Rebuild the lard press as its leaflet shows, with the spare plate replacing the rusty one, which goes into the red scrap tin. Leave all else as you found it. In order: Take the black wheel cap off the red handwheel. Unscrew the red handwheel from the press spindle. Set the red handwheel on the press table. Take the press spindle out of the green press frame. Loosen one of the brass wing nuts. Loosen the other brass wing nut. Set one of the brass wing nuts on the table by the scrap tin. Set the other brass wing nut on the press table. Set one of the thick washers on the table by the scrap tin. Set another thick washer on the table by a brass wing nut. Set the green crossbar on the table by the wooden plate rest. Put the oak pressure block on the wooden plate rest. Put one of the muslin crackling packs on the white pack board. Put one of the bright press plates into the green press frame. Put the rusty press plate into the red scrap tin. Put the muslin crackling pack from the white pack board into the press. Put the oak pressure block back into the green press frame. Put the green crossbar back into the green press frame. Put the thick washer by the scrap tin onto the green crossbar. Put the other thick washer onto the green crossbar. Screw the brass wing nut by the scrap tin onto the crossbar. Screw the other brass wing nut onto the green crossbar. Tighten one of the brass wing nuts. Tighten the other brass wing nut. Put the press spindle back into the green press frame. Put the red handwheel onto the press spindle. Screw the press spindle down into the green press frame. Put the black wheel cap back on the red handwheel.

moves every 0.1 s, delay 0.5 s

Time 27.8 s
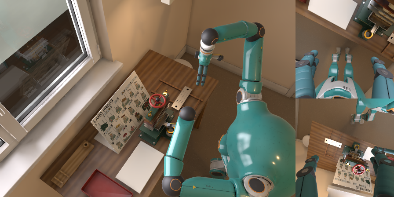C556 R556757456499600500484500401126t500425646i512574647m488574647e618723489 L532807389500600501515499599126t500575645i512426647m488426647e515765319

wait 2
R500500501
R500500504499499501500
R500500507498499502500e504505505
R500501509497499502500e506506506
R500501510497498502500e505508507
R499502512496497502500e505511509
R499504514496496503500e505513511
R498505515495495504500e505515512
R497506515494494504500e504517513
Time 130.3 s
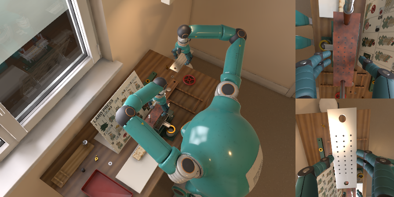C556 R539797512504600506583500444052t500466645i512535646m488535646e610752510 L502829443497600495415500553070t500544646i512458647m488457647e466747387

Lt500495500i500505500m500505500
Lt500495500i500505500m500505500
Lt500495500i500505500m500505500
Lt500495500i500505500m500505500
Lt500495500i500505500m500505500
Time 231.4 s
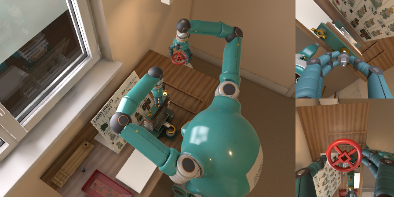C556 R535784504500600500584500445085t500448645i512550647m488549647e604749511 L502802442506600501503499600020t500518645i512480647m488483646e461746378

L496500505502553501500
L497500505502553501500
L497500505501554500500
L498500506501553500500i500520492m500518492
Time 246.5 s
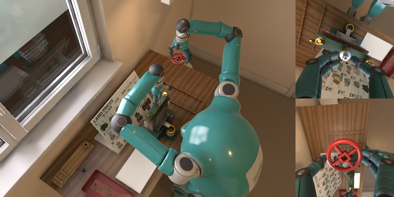C556 R534784504500600500584500445085t500448645i512550647m488549647e604750511 L501798442502600497481497402030t500525645i512476647m488480645e461755383

R473498451500509500500 L471511481500482500500
R472497450500509500500 L471515481500481500500t500501500m500498500
R473496450499509501500 L472515481500481501500e486504473
R474496450499510501500e455489487 L473516481500481501500
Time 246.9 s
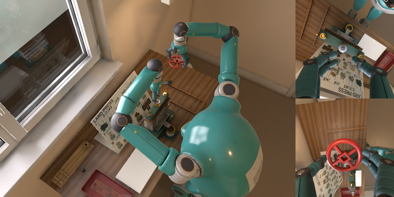C556 R528783493500600500579500439085t500448645i512549647m488549647e596748512 L496789439502600497496497400035t500527646i512474647m488475646e460747378

R474497450500510500500e454486482 L473517482500481501500
R473497450500509500500e455486479 L473517482500481501500
R475504454499509500500e459493480 L473519482499481501500
R478510460499508501500e466495481 L473518482500482501500
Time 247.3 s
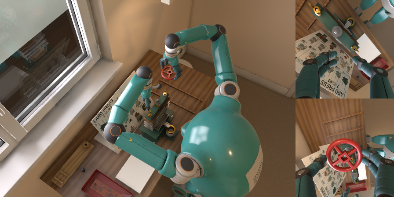C556 R516782471500600500570500429085t500448645i512549647m488549647e576744510 L483794431502600498524497403038t500528646i512473647m488473647e453749366

R486516475499505501500 L474519483500482500500
R495519489499503500500 L474518482500481500500
R499514498 L473518483500481501500
L473518483500481501500
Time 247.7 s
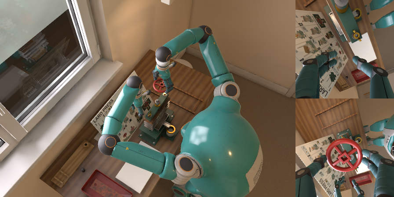C556 R505782450500600499559499419085t500448645i512550647m488549647e556739501 L472802423502600498551497414038t500528646i512473647m488473646e449752354

L474518482500481501500
L473519481500481501500
L473518482500482501500e500503480
L473518483500481501500
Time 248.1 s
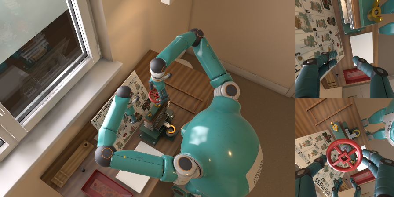C556 R501789443500600498554499416085t500448645i512550647m488549647e550740498 L460810415502600499573498432038t500528646i512473647m488473646e446757344

L474518482500481501500
L474521481500481500500
L473517482500482500500
L473518483500482501500
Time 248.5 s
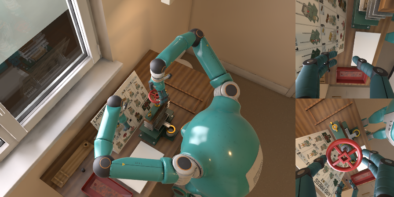C556 R501789443500600498555499416085t500448645i512550647m488549647e550740498 L449818407501600499589498455038t500528646i512473647m488473646e445760334

L473518483500481501500
L474518482500481501500
L473519481500481501500
L473519482500481501500
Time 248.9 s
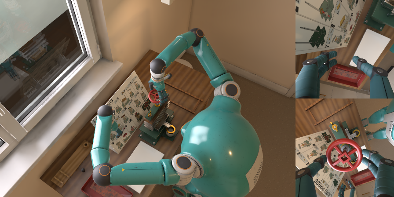C556 R501789443500600498555499416085t500448645i512550647m488549647e550740498 L437826399501600499598498482038t500528646i512473647m488473646e446763327

L474518482500482500500
L474518483500482500500
L474518483500481501500
L474518482500481501500
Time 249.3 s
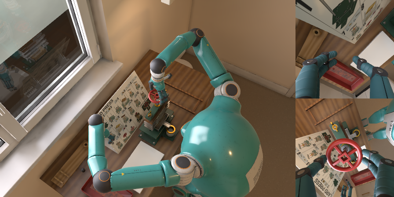C556 R501789443500600498555499416085t500448645i512550647m488549647e551740498 L425834392501600499599499511038t500528646i512473647m488473646e446766322

L473518482500481501500e500505498
L473519482500482501500
L474519483501482501500
L475520484501481501500
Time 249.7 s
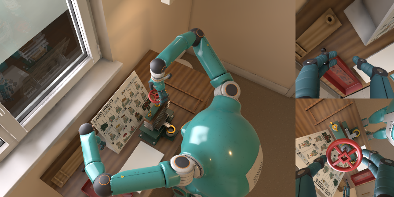C556 R501789443500600498555499416085t500448645i512550647m488549647e551740498 L414842384501600499592499538038t500528646i512473647m488473646e446770320

L477523484500481500500
L479525486500482500500
L486527490500485501500
L492525495500490501500
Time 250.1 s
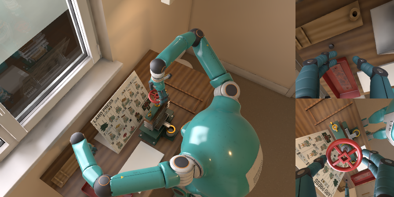C556 R501789443500600498555499416085t500448645i512550647m488549647e550740498 L402850376500600500578500562038t500528646i512473647m488473646e446773319

L497516498500495501500
hold
hold
hold
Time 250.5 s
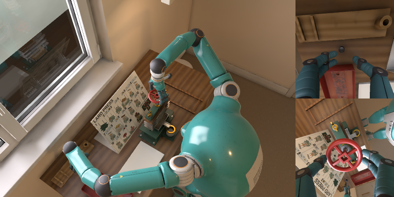C556 R501789443500600498555499416085t500448645i512550647m488549647e550740498 L394861370501600500559499581038t500528646i512473647m488473646e445780322

R502505499501500500500 L500507500
R503510498t500529497i500478497m500477498 L499515500
R502511498501499500500t500528498i500478498m500478499 L499519500
R501509499t500527498i500479498m500479499 L500518499
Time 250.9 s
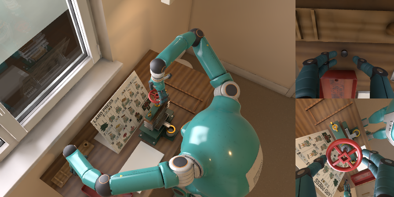C556 R501789443500600498555499416085t500448645i512550647m488549647e550740498 L393865370500600500556500583038t500528646i512473647m488473646e445782323

R501508500 L500512500
R500507500i500480498 L500507500t500496500i500505500m500504500
R500507500 Lt500495500
R500507500 Lt500495500i500505500m500505500
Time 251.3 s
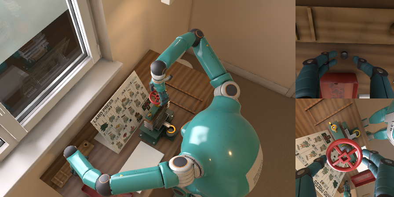C556 R502792442500600500555500416085t500448645i512550646m488550647e550741499 L393871370500600500556500583038t500528646i512473647m488473646e445785324

R500504500t500526498m500480499 Lt500495500i500505500m500504500
Lt500495500i500505500m500504500
Lt500495500i500505500m500504500
Lt500495500i500505500m500504500
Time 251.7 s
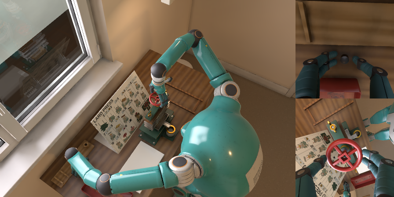C556 R502795442500600500555500417085t500447646i512550646m488550647e550742499 L393874369500600500556500583035t500526646i512475647m488474646e445787325

Lt500495500i500505500m500504500
Lt500495500i500505500m500504500
Lt500499500i500505500m500500501
Li500505500
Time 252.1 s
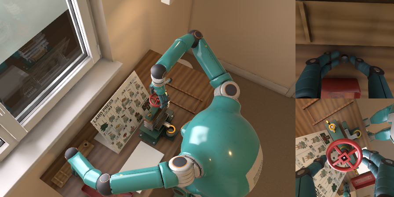C556 R502797442500600500555500417085t500447646i512550646m488550647e549743499 L393874370499600500556500583023t500520646i512480647m488480646e445787325

Li500505500
L500501499i500506500m500499500
L500496499t500491497i500505498m500506498
L502488500500499500500t500483493i500510495m500513495
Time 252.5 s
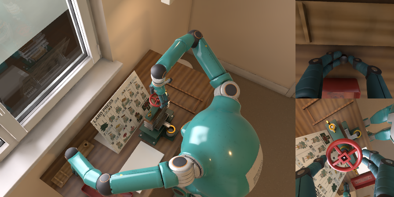C556 R502797442500600500555500417085t500447646i512550646m488550647e549743499 L393874370500600501556500583016t500516646i512486647m488482647e445787325

L506476502500493500500t500480491i500512493m500515494
L512466503500487500500t500486494i500508496m500513495
L518462505500483500500t500486494m500514495
L524463507500482499500t500486494m500517494e503473485
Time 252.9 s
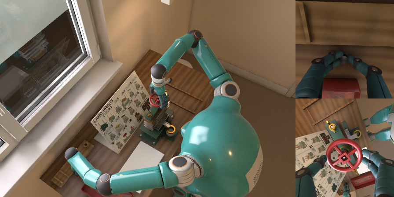C556 R502797442500600500555500417085t500447646i512550646m488550647e549743499 L393873369500600500556500583014t500517646i512489647m488483647e445787325

L528464508500482499500t500484492i500506498m500518493
L529465508500482499500t500482491i500508497m500520492
L529465508500482499500t500481491m500521492
L529466508500482499500
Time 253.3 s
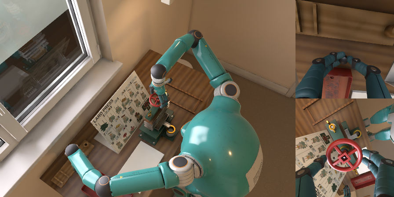C556 R502797442500600500555500417085t500447646i512550646m488550647e549743499 L398860371499600501541500591009t500513645i512493644m488482647e446778319

L529466508499482500500
L529466508499482499500
L529466509500482499500
L529466509500482499500
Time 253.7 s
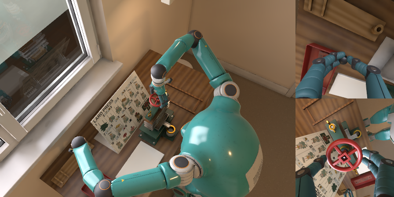C556 R502797442500600500555500417085t500447646i512550646m488550647e549744499 L410845374500600501515499599008t500513644i512493645m488482647e448768313

L529466508500482499500t500484493i500506498m500520492
L530465508500481500500t500483492i500507497m500521491e504484500
L530465509500482500500t500485493i500506498m500520492e504482502
L530466509500482499500t500483491i500507497m500521491
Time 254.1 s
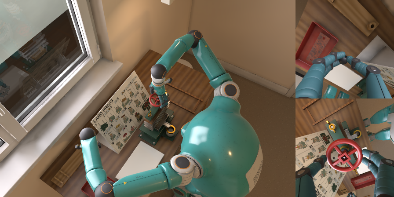C556 R502797442500600500555500417085t500447646i512550646m488550647e549744499 L421832378500600500492500600008t500512644i512493645m488482647e450763311

L529466508500482499500t500482491i500508497m500522491
L528466508500482499500t500484492i500506497m500521491
L530466509499482499500t500485493i500505498m500520492
L530466509499482500500t500487494i500504499m500518493
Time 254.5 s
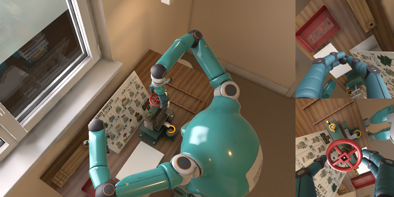C556 R502797442500600500555500417085t500447646i512550646m488550647e549743499 L435815382499600501462499593008t500513645i512493645m488482647e452755309

L529465509500482500500t500488495i500503499
L528466508500482499500
L525471507500484499500
L521477506500488500500t500486494i500504499
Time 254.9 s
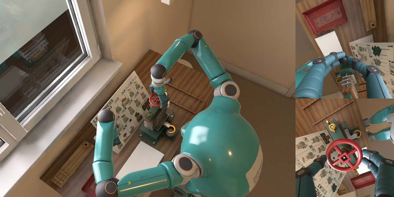C556 R502797442500600500555500417085t500447646i512550646m488550647e549744499 L448801385500600500439500579008t500513644i512493645m488482647e453749312

L512487503500493500500t500487495i500503499
hold
hold
hold
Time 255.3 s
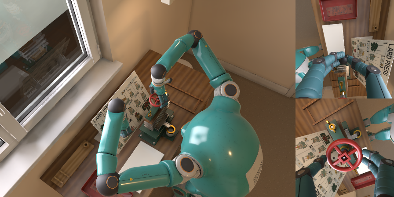C556 R502797442500600500555500417085t500447646i512550646m488550647e549744499 L460786389500600501420499560009t500513645i512493645m488482647e454743317

R500506500
R500512500t500519500i500485500m500485500
R500509500t500506500i500495500m500495500
Rt500499500i500501500m500501500 L501499502
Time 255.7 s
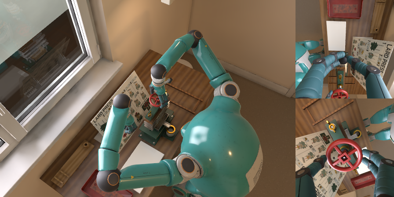C556 R502797442500600500555500417085t500447646i512550646m488550647e549744499 L463783390500600501417499555009t500513645i512493645m488482647e454741318

R500500500t500498500i500502500m500502500 L510499513500503500500e500493514
R500498500t500497500i500503500m500503500 L519498526500506500500
R500489500t500497500i500504500m500504500 L526498536500508500500
R501481501t500493500i500508500m500508500 L530497541500509500500
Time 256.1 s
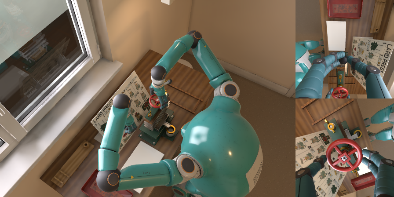C556 R502800442500600500555500417086t500447646i512550646m488550647e549745500 L463783390500600501417499555009t500513645i512493645m488482647e454741318

R503480506500498500500t500495500i500506500m500506500 L532497543500510500500
R507482513500496500500t500498500 L533498543501510500500e507490548
R513488526500494500500 L532498543501510500500
R519493536500492500500t500501500 L532497543501510500500
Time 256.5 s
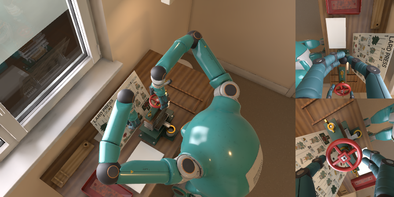C556 R502798442500600500555500417093t500443645i512553646m488553647e549744500 L470782400500600501421500561009t500513645i512493645m488482647e454738329

R521499542500492500500 L532498544501510499500
R522503543500491500500e543507517 L531500542501510500500
R522504543500491500500 L528505538501509500500t500486493m500519491
R523504543500491499500 L525511532501508500500t500487494i500502499m500519492
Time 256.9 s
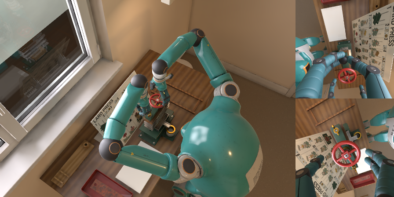C556 R505791448500600500560500420102t500439646i512559646m488559647e555742502 L484781418500600501431500573009t500513645i512493645m488482647e456734351

R522504543501491499500 L515517520501506500500
R522504543501491500500 L506519509
R522504543500491500500 L501513502500501500500
R521504541500492500500
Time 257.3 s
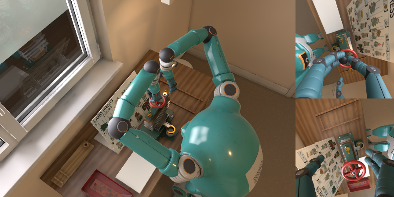C556 R514791467499600499570500428102t500440645i512559646m488559647e574746510 L497781436501600501443499582009t500513645i512493645m488482647e463733371

R518503535501493500500
R513503526501495500500
R507501514500497500500
hold
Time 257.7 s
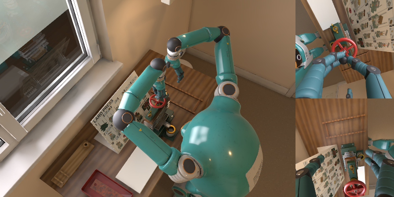C556 R524793486500600499579500439102t500440645i512559646m488559647e592750513 L501788442501600501447499585009t500513645i512492645m488482647e465736377

R500500500
hold
L500501500500500499500
L498508500499500498500
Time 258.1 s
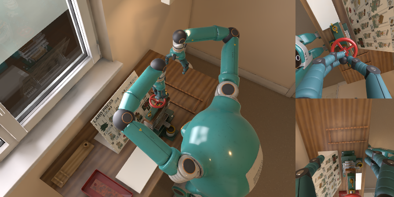C556 R530794497499600500583500445102t500440645i512559646m488559647e602752512 L501788442501600501447499585009t500513645i512492645m488482647e465736377

L495514500499500498500
L496515500i500501500
L499512500500500499500
L500510500
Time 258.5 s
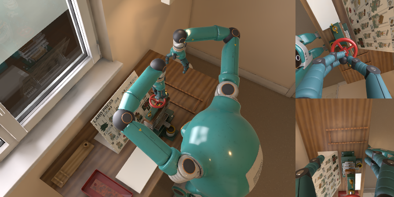C556 R530794497499600500584500445102t500440645i512559646m488559647e602752512 L501788442501600501447499585009t500513645i512492645m488482647e465737377

L500509500
Lt500486494i500502500m500520492
L500502500t500487494m500519492
Lt500486494m500520492
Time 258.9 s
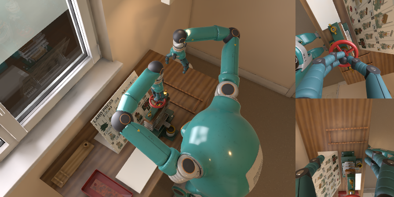C556 R530794497499600500584500445102t500440645i512559646m488559647e601752512 L500794442503600501447501585009t500513645i512492646m488482647e463740377

Lt500487494i500501500m500519492
hold
L500503500
L500506500
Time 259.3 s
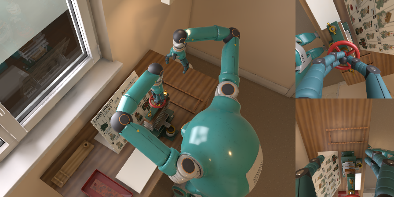C556 R530794497499600500584500445102t500440645i512559646m488559647e601752512 L500796442504600501447501585009t500513645i512492646m488482647e462741377

L500508500i500502499m500520491
L500509500t500484493i500504499m500521491
Lt500482491i500505498m500523490e501499501
Lt500481491m500522491
L499505501t500481490i500511494m500518494
L499502500
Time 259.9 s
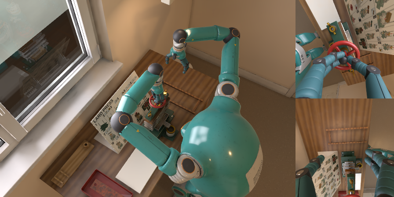C556 R530794497499600500584500445102t500440645i512559646m488559647e602752512 L500797442504600501447501585009t500513645i512492646m488482646e462742377

L500499500
L500496500
L500496500
Lt500483492i500508496
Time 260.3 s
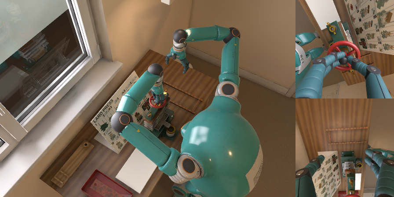C556 R530794497499600500584500445102t500440645i512559646m488559647e602752512 L500797442504600501447501585008t500513645i512493645m488483646e463741377

Lt500481491i500510496m500520493
R500500500
Lt500486494i500507497m500515495
L500497500t500495498i500502499m500505499
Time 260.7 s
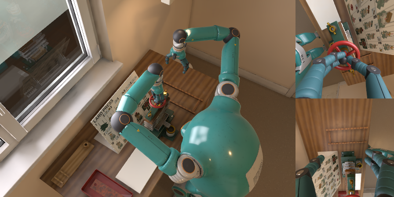C556 R530794497499600500584500445102t500440645i512559646m488559647e602752512 L500796442504600500447502585008t500513645i512494644m488482647e463740377

L500496500t500501500i500499500m500499500
Lt500502499i500498499m500498499
L500495500t500503499i500497499m500497499
L500492500t500504499i500496499m500497499
L500487500t500511501i500484502m500491500
L496484495499498500500t500510501i500485502m500494500
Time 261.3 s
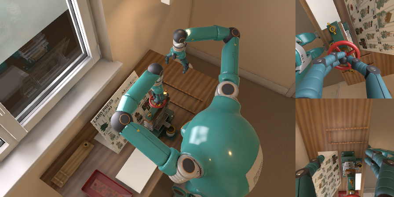C556 R530794497499600500584500445102t500440645i512559646m488559647e602752512 L500796442504600501447501585010t500514645i512493645m488481648e463740377

L492485488499496501500i500488502m500498500
L483490477500494501500
L476496467500492500500t500502500i500497500
L472502461500491500500t500501500
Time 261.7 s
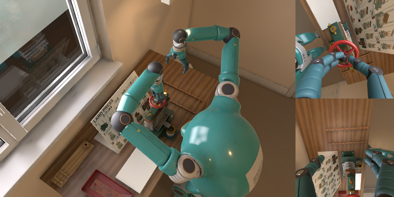C556 R530794497499600500584500445102t500440645i512559646m488559647e602752512 L500792442504600501447501585021t500519645i512487645m488476647e463738376

L472506460499491501500i500499500
L472507460499490501500
L472507461499490500500
L471507460499491500500
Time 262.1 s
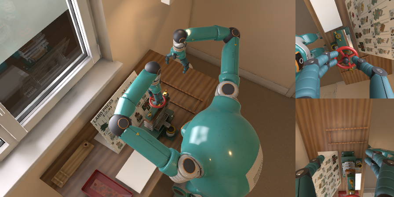C556 R530794497499600500584500445102t500440645i512559646m488559647e602752512 L493787433503600501440501580035t500526645i512475647m488473647e459736366

L471507461499491501500e496504453
L471507461500490501500
L473507462500491501500
L477506467499492501500
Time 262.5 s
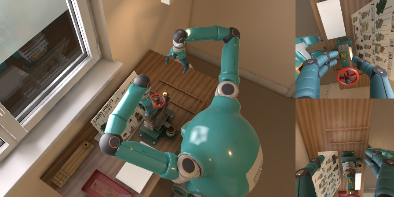C556 R530794497499600500584500445102t500440645i512559646m488559647e602752512 L483790417502600501430501572036t500527645i512474647m488474647e454738352

L482504476499494500500
L490502487500497500500
L497501496
hold
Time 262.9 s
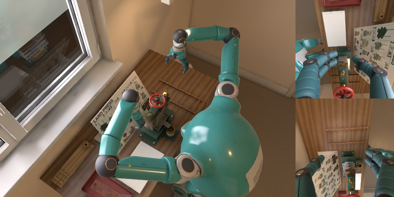C556 R530794497499600500584500445102t500440645i512559646m488559647e602752512 L469794398501600501420500560036t500527645i512474647m488474647e452742326

hold
hold
hold
hold
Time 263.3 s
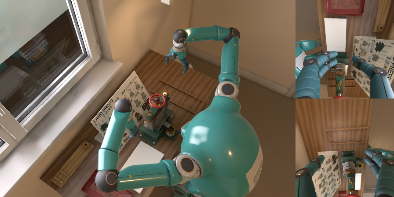C556 R530794497499600500584500445102t500440645i512559646m488559647e602752512 L464795391500600501417500555036t500527645i512474647m488474647e453744318

hold
hold
hold
hold
